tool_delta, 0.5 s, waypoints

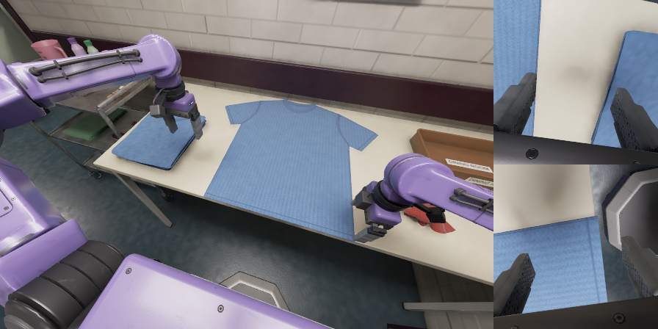R 311 478 184, 0 100 0, -30 0 -96, 94. L -192 370 429, 0 100 0, -95 0 31, 81. Base. Head 17 52. Camera 555, 0 78 62, 100 0 0

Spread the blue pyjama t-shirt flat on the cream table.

R500500500 L534459544500500572475 B500500500
